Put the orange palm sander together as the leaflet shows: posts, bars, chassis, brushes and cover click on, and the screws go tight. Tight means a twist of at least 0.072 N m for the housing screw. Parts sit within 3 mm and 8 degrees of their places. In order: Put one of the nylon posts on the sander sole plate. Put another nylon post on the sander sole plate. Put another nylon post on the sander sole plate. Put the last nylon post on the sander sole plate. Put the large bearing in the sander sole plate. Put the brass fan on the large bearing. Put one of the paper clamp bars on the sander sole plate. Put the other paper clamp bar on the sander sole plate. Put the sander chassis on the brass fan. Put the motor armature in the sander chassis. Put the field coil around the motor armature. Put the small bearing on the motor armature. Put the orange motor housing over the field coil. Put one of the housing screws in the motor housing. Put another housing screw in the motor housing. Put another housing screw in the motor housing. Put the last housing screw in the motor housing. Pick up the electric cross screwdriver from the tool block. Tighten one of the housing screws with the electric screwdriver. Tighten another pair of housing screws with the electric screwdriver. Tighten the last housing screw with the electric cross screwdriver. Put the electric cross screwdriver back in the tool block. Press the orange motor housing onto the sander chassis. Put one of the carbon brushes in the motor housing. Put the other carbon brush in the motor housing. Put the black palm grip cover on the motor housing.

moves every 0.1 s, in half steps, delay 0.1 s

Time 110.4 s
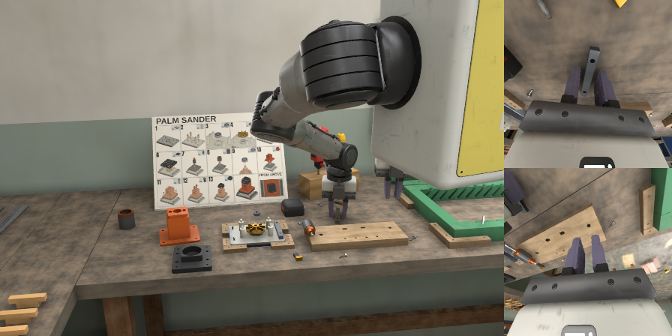C519 R587614520500600500598500482015e662540534 L556639547500600500598500481026e509554493

hold
hold
hold
L500500500
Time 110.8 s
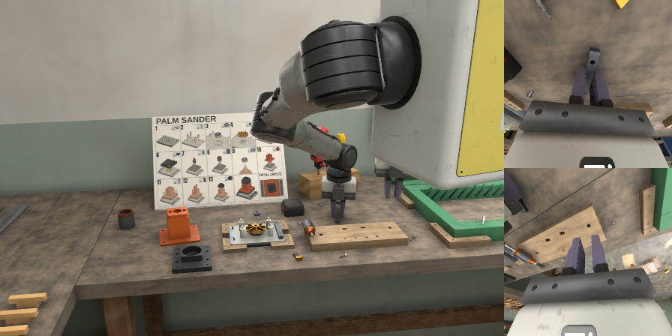C519 R587614520500600500598500482015e662540534 L556640547500600500598500481011e509554493

L500496500
L500478500
L493456498
L467438488500496500500e440448502
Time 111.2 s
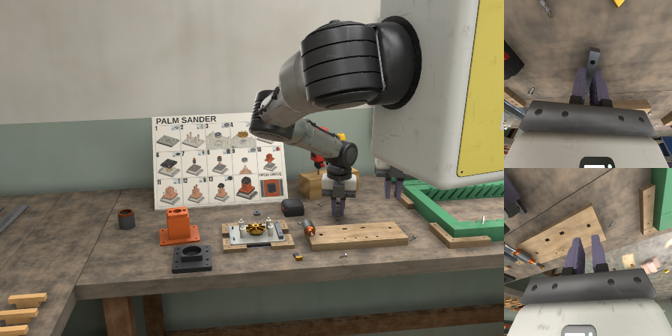C519 R587614520500600500598500482015e662540534 L555633546500600500598500481011e506551494

L437430476500492500500
L410440465500490500500
L396454458498488501500
L391466455497488500500
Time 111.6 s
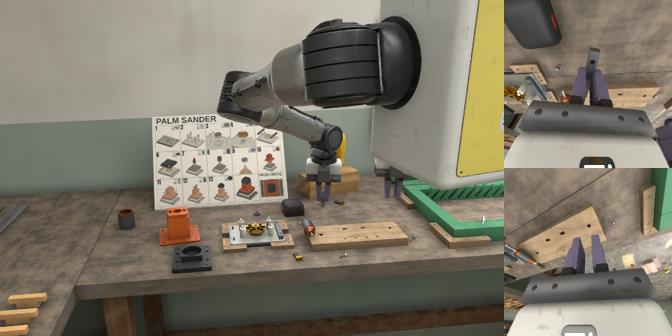C519 R587614520500600500598500482015e662540534 L536621539500600501599501489011e485540489

L388474454499488498500e400466447
L385482454500488500500e409472442
L384488455498488501500e414476436
L384496452498488501500e422482432
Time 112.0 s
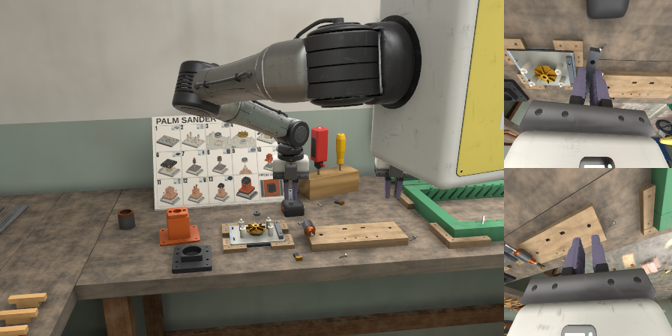C519 R587614520500600500598500482015e662540534 L514618530500600500600500497011e465534476

L385500454500488500500e428488427
L387508456500488500500e436488428
L391518455499488498500
L411532464500490500500
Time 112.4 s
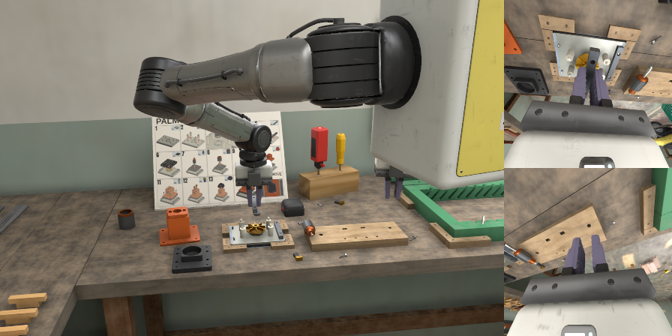C519 R587614520500600500598500482015e662540534 L490619520500600500600500506011e451532461

L436542475500492500500
L467544488
L490536498
L501524502
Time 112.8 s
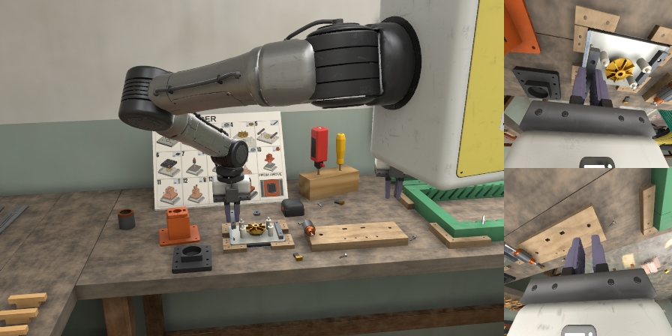C519 R587614520500600500598500482015e662540534 L481628516501600500600499509011e449536456

L500512500
L500504500
hold
hold
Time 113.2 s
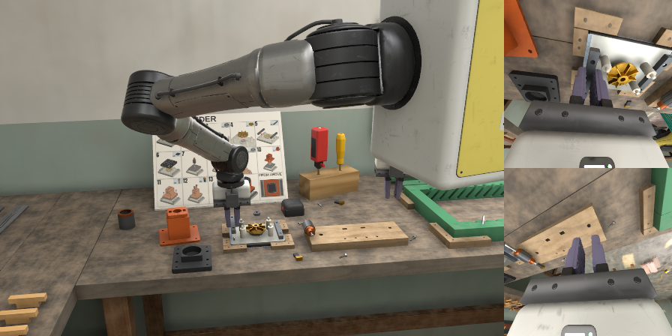C519 R587614520500600500598500482015e662540534 L481630516500600500600500509011e449537457

hold
L500502500
L500508500
L500516500
L500520500
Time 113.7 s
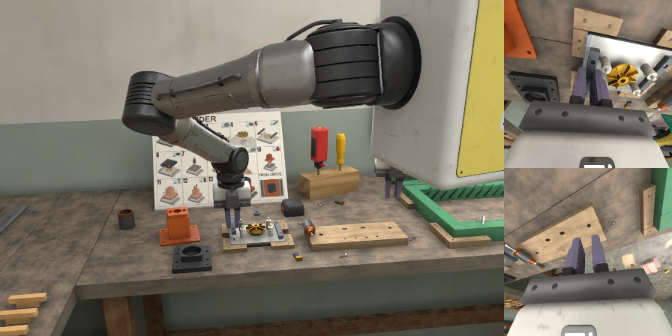C519 R587614520500600500598500482015e662540534 L481631516500600500600500509011e450538457

L500518500
L500512500
L498510501
L500512500498498501500
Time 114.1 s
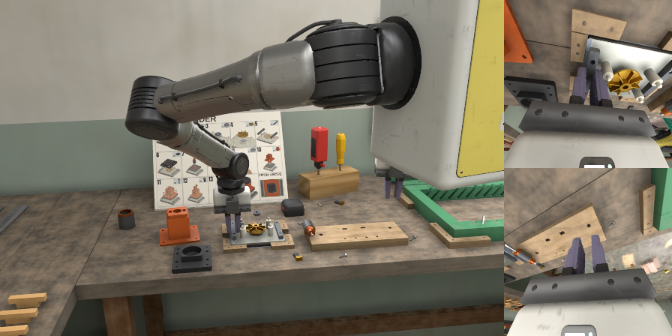C519 R587614520500600500598500482015e662540534 L481635516500600500600500509011e451540457

L500518497e506504508
L499520493498500501500
L500524490
L500530487
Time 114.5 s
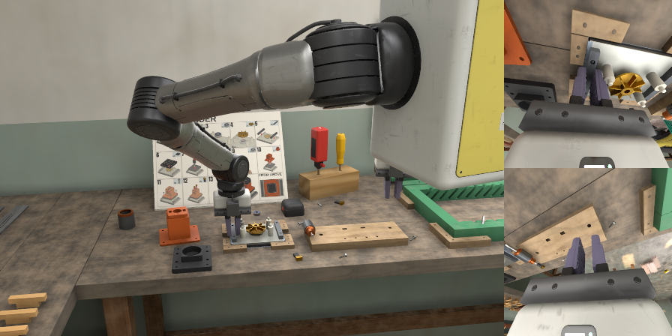C519 R586614521500600500598500482015e662540534 L481636516500600500600500510011e451541458

L500532487
L500530487
L501518492
L500508497
L500506497
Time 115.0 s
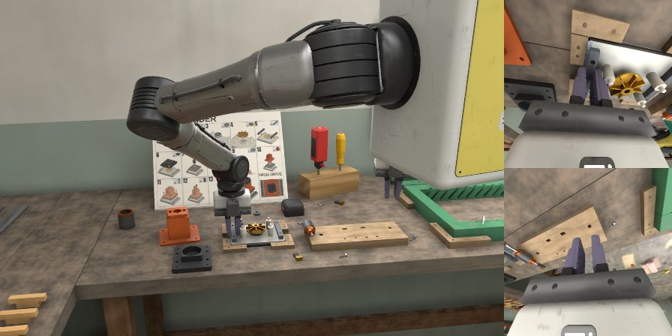C519 R587614521500600500598500482015e662540534 L481636516500600500600500510011e451541458

L500504497500500500500
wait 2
L500504497500500500510
L500504497500500500504
hold
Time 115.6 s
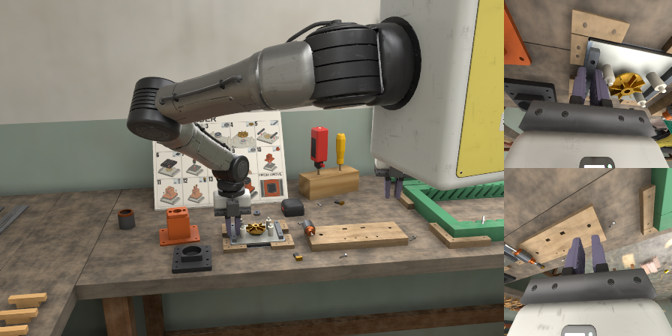C519 R587614521500600500598500482015e662540534 L481636516500600500599500510011e451541458

L499502498
L500500500
L501500502
hold
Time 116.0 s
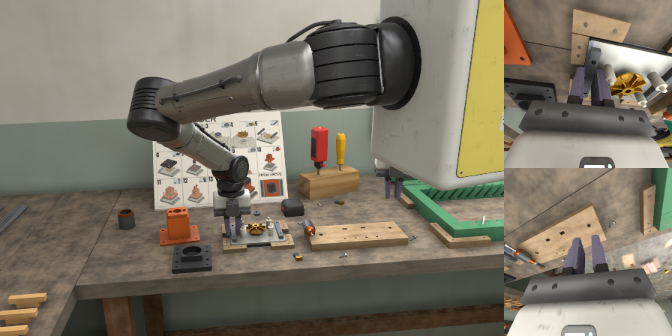C519 R587614520500600500598500482015e662540534 L481636516500600500599500510015e451541458

hold
hold
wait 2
L499476498
L496454498500500500540
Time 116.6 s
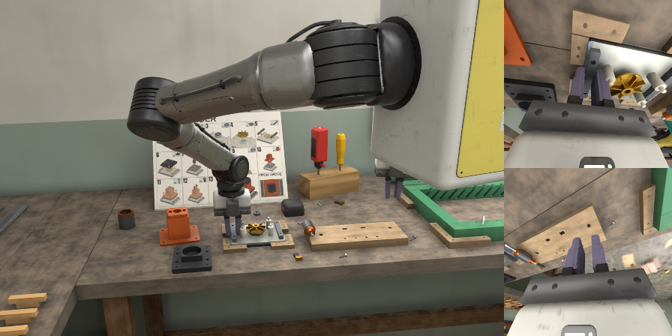C519 R587614520500600500598500482015e662540534 L481634516500600500600500510015e451540458

L489436496500500500540e480458485
L483432485500500500540
L462440459500500500540
L438460430500500500540
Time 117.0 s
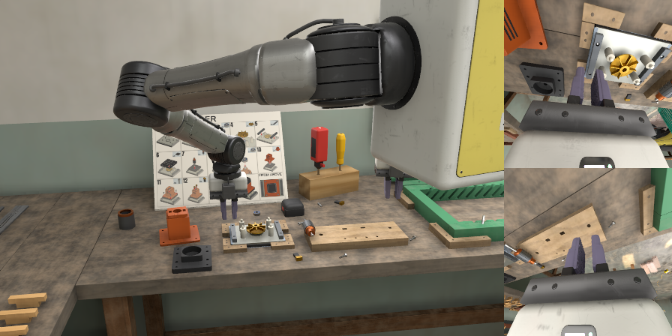C519 R587614521500600500598500482015e662540534 L477621512500600500599500510021e445531450

L422484411498500501540
L421508409500498500535
L433536423e479500430
L446558440
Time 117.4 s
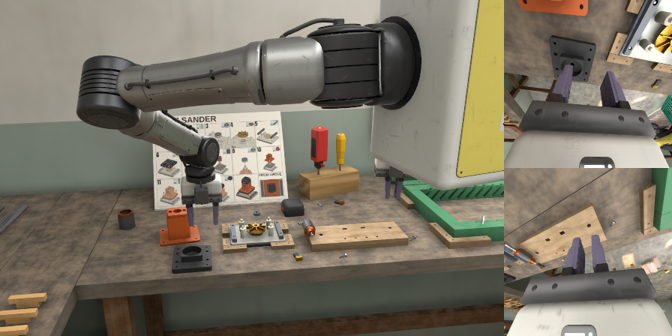C519 R587614520500600500598500482015e662540534 L459623492500600501599500511062e437529431

L471558467
L490548488
L500526500
hold
